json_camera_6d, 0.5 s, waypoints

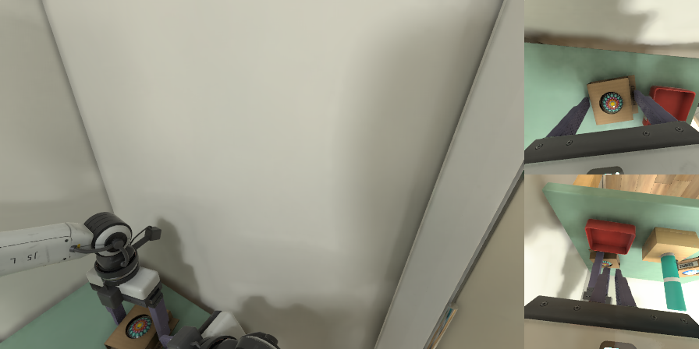R -174 301 427, -64 36 68, -56 39 -73, 16. L -264 330 547, 0 88 47, 95 14 -27, 106. Base. Camera 570, 0 -89 -47
{"right": {"position": [-0.174, 0.301, 0.427], "rotation": [0.528, 0.848, 0.050, -0.558, 0.391, -0.732], "gripper": 0.016}, "left": {"position": [-0.264, 0.330, 0.547], "rotation": [0.302, -0.445, 0.843, 0.953, 0.137, -0.269], "gripper": 0.106}, "base": [0.000, 0.000, 0.000]}

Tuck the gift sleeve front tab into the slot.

{"right": {"position": [-0.159, 0.298, 0.414], "rotation": [0.528, 0.848, 0.049, -0.558, 0.390, -0.733], "gripper": 0.079}, "left": {"position": [-0.264, 0.261, 0.510], "rotation": [0.302, -0.446, 0.843, 0.953, 0.137, -0.269], "gripper": 0.106}, "base": [0.000, 0.000, 0.000]}
